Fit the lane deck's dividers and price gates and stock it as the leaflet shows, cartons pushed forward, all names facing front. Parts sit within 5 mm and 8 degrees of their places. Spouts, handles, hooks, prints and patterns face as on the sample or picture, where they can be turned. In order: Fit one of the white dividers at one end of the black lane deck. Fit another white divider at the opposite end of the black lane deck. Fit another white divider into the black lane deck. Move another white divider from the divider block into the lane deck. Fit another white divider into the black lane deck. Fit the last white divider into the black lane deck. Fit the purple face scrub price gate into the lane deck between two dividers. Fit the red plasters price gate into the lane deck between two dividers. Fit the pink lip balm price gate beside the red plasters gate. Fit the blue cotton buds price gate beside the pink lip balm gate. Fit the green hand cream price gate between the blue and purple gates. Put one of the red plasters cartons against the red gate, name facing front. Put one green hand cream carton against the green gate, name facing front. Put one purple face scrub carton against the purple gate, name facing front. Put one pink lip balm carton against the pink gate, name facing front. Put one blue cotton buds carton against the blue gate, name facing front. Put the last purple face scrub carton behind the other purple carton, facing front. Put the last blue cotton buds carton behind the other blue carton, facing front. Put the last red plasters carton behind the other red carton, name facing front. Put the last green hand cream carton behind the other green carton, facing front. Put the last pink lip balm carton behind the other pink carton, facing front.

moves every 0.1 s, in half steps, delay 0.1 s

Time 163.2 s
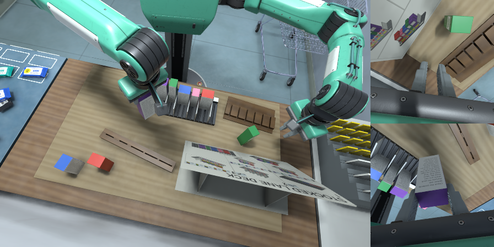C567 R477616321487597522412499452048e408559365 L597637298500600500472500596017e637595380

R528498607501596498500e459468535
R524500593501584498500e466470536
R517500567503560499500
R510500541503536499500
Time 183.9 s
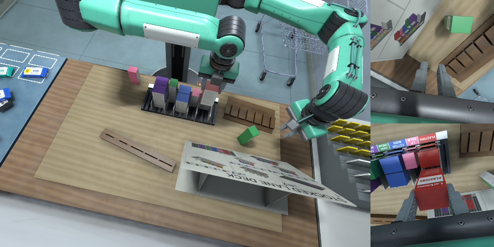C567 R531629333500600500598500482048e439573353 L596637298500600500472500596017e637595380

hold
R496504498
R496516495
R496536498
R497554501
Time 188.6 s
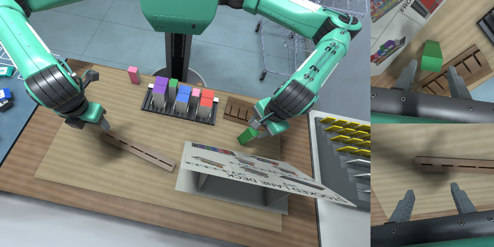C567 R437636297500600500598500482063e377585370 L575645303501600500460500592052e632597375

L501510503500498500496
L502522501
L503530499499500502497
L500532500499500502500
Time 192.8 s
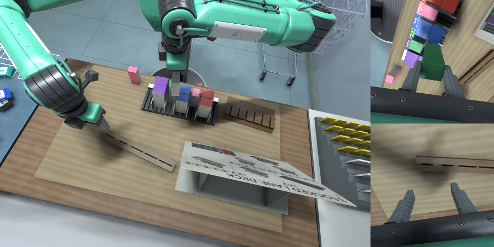C567 R436636297500600500598500482063e377585370 L497615335502600509493509401038e584577352

L486498509500524500500e484486501
L497498505e493494501
L501498503499502502500e498502499
Le500500500
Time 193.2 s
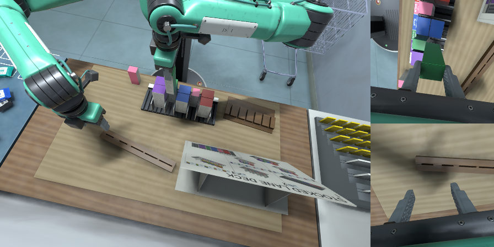C567 R436636297500600500598500482063e377585370 L495615336502600509482509402038e582575352

hold
hold
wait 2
L504498502
L505498503
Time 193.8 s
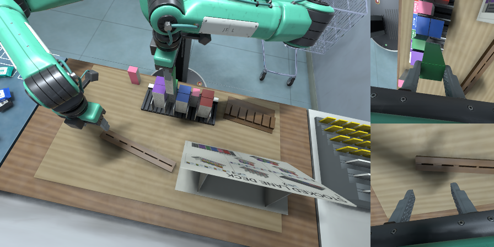C567 R436636297500600500598500482063e377585370 L495615336502600509482509402038e582575352

hold
hold
hold
L499506497
L498518495
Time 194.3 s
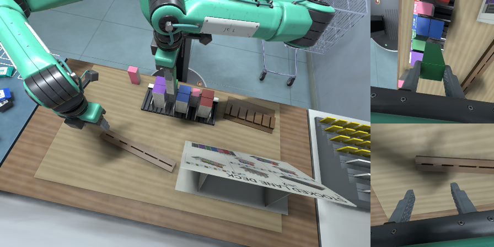C567 R436636297500600500598500482063e377585370 L495615336502600508482509402038e583575352

L500540496
L500564500
L502586501
L504598502e508552488
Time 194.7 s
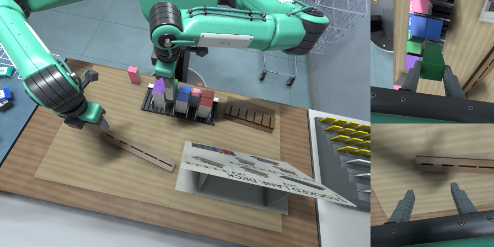C567 R436636297500600500598500482063e377585370 L495629335502600509482509402038e583583350

L502590505501500503500e505544491
L501572507
L504552506
L503530504
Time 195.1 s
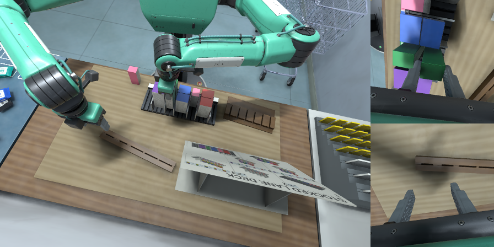C567 R436636297500600500598500482063e377585370 L495646335501600509482509402038e585591349

L503514504
hold
hold
L501498503500500500504
hold
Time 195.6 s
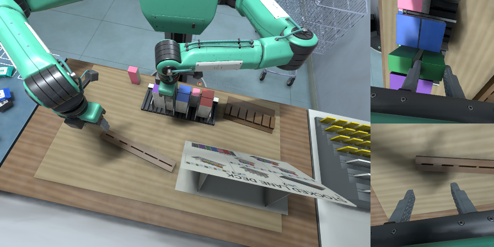C567 R436636297500600500598500482063e377585370 L495648336501600509482509402038e585592348

hold
hold
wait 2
L504484502
L504472502
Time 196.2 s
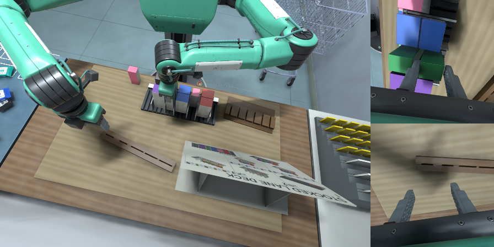C567 R436636297500600500598500482063e377585370 L495647336501600509482509402042e585591349

L501466503
L497468505500498500511
L488478514498486499500
L473492527498470499500
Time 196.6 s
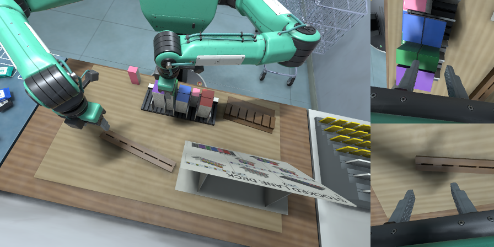C567 R436636297500600500598500482063e377585370 L494641337501600509486509401053e584588349

L446500549496442500500e457480496
L421502570494418499500e437466497
L411498582494406499500
L407500585496402498500
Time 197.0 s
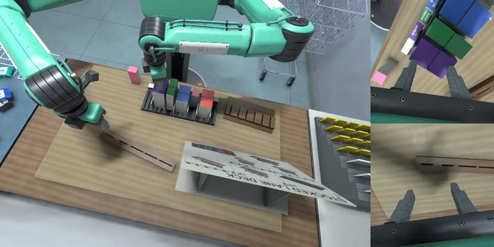C567 R436636297500600500598500482063e377585370 L478641350498600504540505408053e571582348

L407510585496398498500e397464508
L411524582495400497500e392466514
L421544574497412496500e396486514
L436558564499428497500
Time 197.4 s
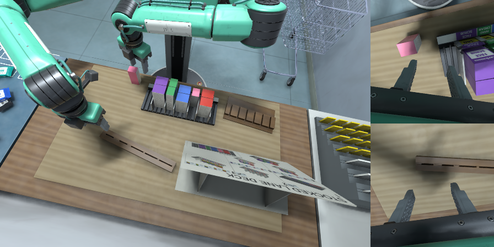C567 R436636297500600500598500482063e377585370 L458646367500600500591500458053e547575351

R504498502 L458548542498450499500
L481526519499474502500
L496508507
L502502505500498500500
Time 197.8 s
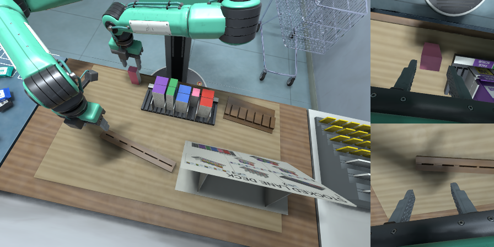C567 R436636297500600500598500482063e377585370 L452654372500600500598500481053e539576352

hold
hold
L498512499502498501500
L496524500501498503497
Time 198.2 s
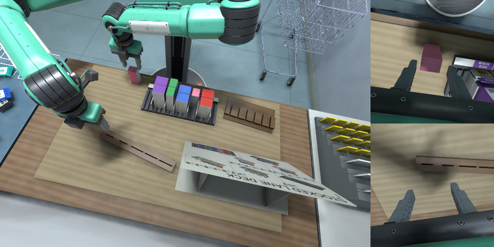C567 R436636297500600500598500482063e377585370 L451655372500600500598500482053e538577352

L497532501499498502500
L502530501500500500497
L501518503500500500500
L501504503500500500497
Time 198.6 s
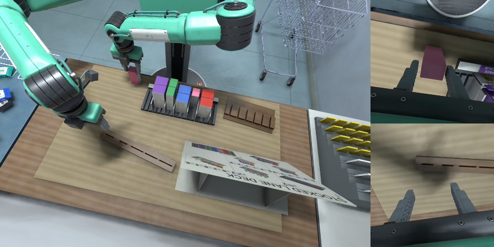C567 R436636297500600500598500482063e377585370 L451661372500600500598500482047e537581351

L504498502
L504498502499500502497
hold
L502498501500500500497
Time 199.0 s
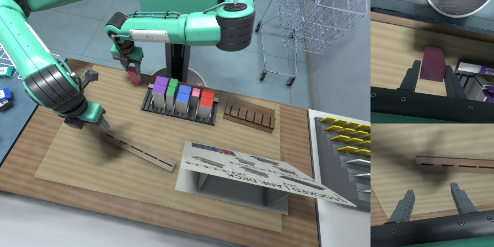C567 R436636297500600500598500482063e377585370 L451661372499600500598501482041e537581351

hold
L501498503500500500497
hold
hold
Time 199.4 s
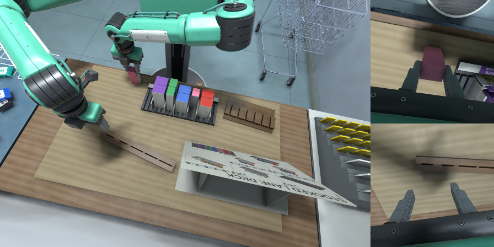C567 R436636297500600500598500482063e377585370 L451661372500600500598500482037e537581351

hold
L504488502
L504474502
L502446501e505472507
L504418500500502500500
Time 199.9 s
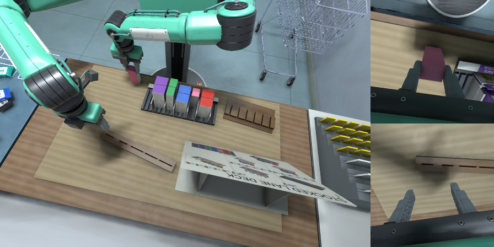C567 R436636297500600500598500482063e377585370 L451658372500600500598500482037e538577352

L515398492500510500500
L531394484499520502500
L554400469501534503500
L577412456503550504500e593486494
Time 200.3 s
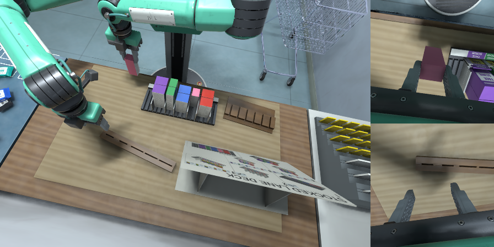C567 R436636297501600500598500482063e377585370 L455636369499600500596501471037e548570353

L591432446503560504500
L599454443503566504500
L603476440505568503500
L604492439505570503500e599546495
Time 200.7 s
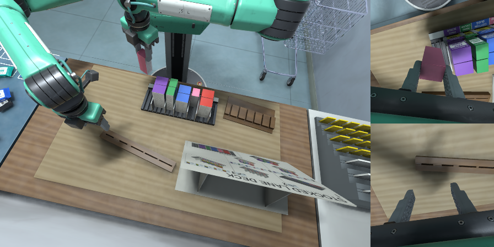C567 R436636297500600500598500482063e377585370 L475623357496600504573505432037e572573351

L606498438505572503500e594546501
L605500439504570502500e587544506
L606500438504570500500e576540510
L601502439506568501500e566538511
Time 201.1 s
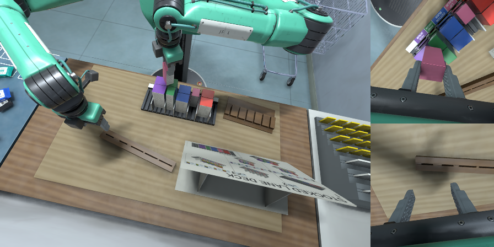C567 R436636297500600500598500482063e377585370 L499623344498600509528509404037e592583352

L590516447504562500500e554532512
L574528457503550499500e544508516
L549526474503534499500e528498512
L524516488501516498500
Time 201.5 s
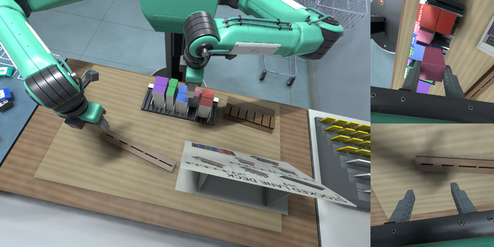C567 R436636297500600500598500482063e377585370 L517627333502599513486513402037e602586356

hold
L502502501
hold
hold
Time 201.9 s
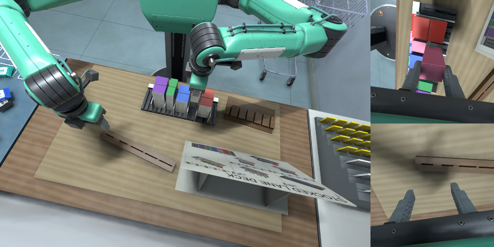C567 R436636297500600500598500482063e377585370 L519629332503599513482514403037e603586356

L500506500500502500500
L498516495
L500536496
L500554500499500502500
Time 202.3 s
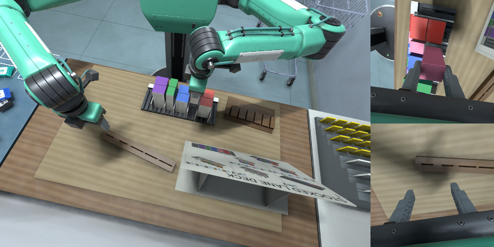C567 R436636297500600500598500482063e377585370 L519633331504599513482514403037e603589355

L501572503
L501580503e505542496
L502578505e502536496
L501560507e499526497
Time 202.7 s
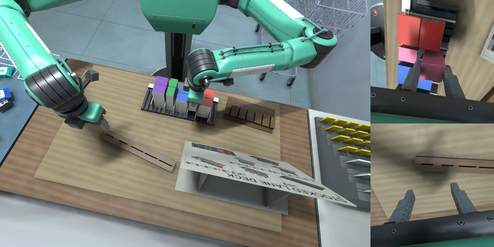C567 R436636297500600500598500482063e377585370 L519650331503599513481514403037e604597355

L501540507e501522498
L502524505
L503512504
hold
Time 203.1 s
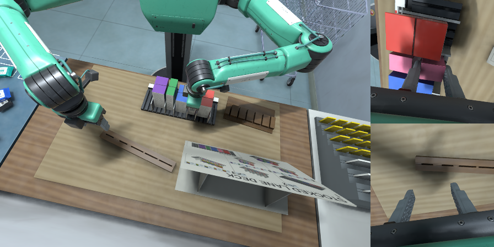C567 R436636297500600500598500482063e377585370 L519657332503599513481513403037e604600354

hold
L499498502500500500505
hold
hold
hold
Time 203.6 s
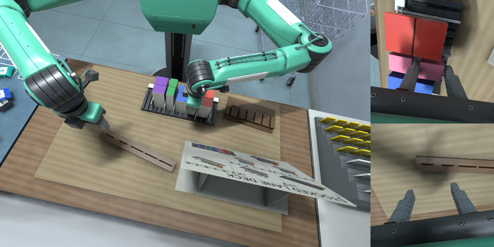C567 R436636297500600500598500482063e377585370 L519657332503599513481514403042e604600354

hold
L502498501
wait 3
L501488503
L501472503
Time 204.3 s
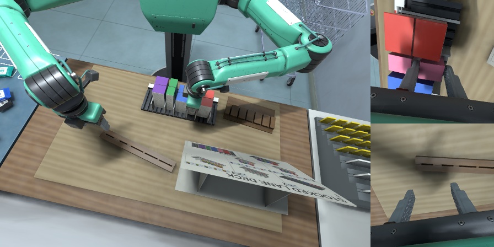C567 R436636297500600500598500482063e377585370 L519657331503599513481514403042e604600354

L501442503
L504414505500500500537
L519398512498500499500e511450513
L539396525496500500500e532446525
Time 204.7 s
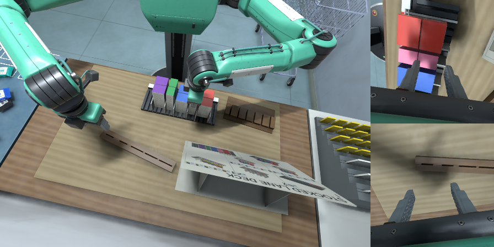C567 R436636297500600500598500482063e377585370 L520642332503599513481513403055e606592356

L567412541495500502500e559460542
L592436554495500502500
L607464559493500501500
L611484564493500501500
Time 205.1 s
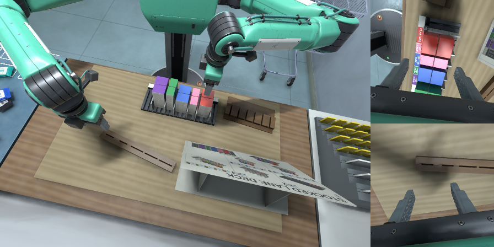C567 R436636297500600500598500482063e377585370 L535625341502600508481508402079e623586368

L611496564493500501500e600518590
L606500561493500501500e594518598
L595500556493500501500e579522595
L579500547496500500500e564522585
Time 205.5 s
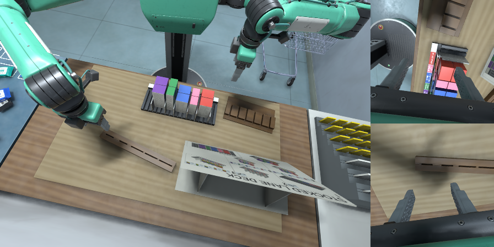C567 R437636297500600500598500482063e377585370 L558624355500600502481502402079e643590389

L552500531497500501500
L526500515
L508500506
hold
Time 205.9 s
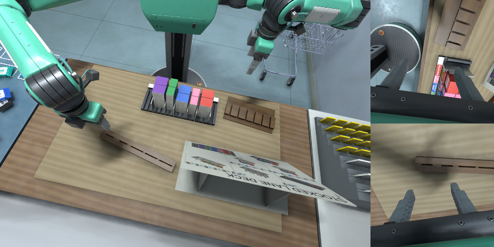C567 R437636297500600500598500482063e377585370 L568625360500600500481500402079e649593398

hold
hold
hold
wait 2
L496498503
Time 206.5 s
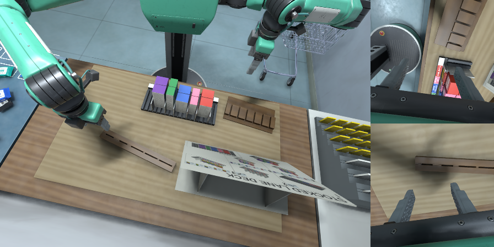C567 R437636297500600500598500482063e377585370 L568625360500600500481500402079e649592398

hold
hold
hold
hold
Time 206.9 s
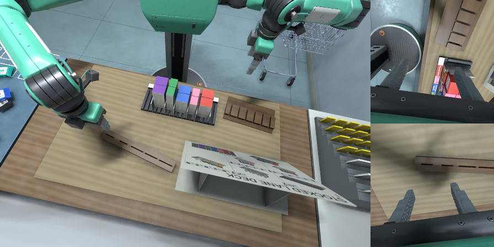C567 R437636297500600500598500482063e377585370 L568625360500600500481500402079e649592398

hold
hold
hold
hold
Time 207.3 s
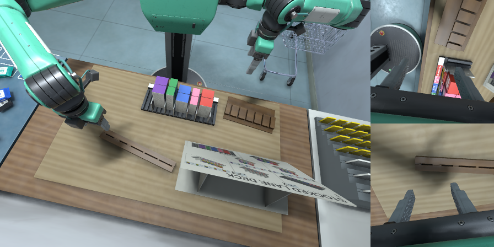C567 R437636297500600500598500482063e377585370 L568625360500600500481500402079e649592398

hold
hold
hold
hold
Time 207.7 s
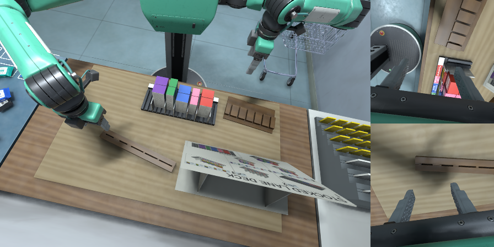C567 R437636297500600500598500482063e377585370 L568625360500600500481500402079e649592398

done
